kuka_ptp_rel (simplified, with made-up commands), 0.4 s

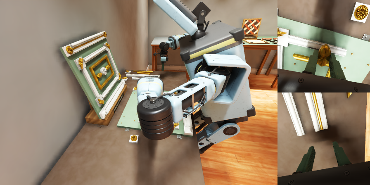R joints 86 102 -74 132 85 -76 30, 299 -452 98, 0 0 -100, 3 -100 0, 44. L joints 117 56 -105 141 -100 81 -2, 324 214 89, 0 0 -100, 100 4 0, 27. Torso joints 421. Base. Camera 244 796 623, 20 -81 -54, -98 -21 -5

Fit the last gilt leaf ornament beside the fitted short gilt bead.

R: PTP_REL {A1 0.05, A2 0.01, A3 0.07, A4 0.06, A5 0.04, A6 -0.07, A7 0.04}
L: PTP_REL {A1 -4.20, A2 -18.33, A3 1.78, A4 -3.30, A5 -2.35, A6 1.16, A7 13.67}
L: GRIP(17.0)
